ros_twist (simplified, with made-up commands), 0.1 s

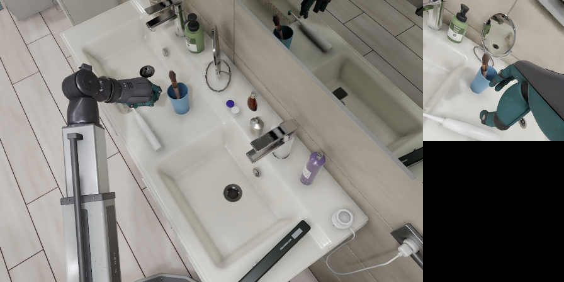R 708 24 139, 11 -3 -99, 51 -86 9, 49, tips 14 15 122, 24 80 123, 7 80 123, -9 31 78, -18 32 70. Camera 166 -280 985, 44 10 -89, 10 -99 -6

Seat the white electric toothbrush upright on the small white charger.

twist: {linear: {x: -0.026, y: 0.063, z: -0.062}, angular: {x: -0.35, y: 0.55, z: 0.11}}
gripper: {position: 0.049}
thumb: {thumb_x: 0.000, thumb_y: 0.000, thumb_z: 0.000}
index: {index_x: 0.000, index_y: 0.000, index_z: 0.000}
middle: {middle_x: 0.000, middle_y: 0.000, middle_z: 0.000}
ring: {ring_x: 0.000, ring_y: 0.000, ring_z: 0.000}
little: {little_x: 0.000, little_y: 0.000, little_z: 0.000}
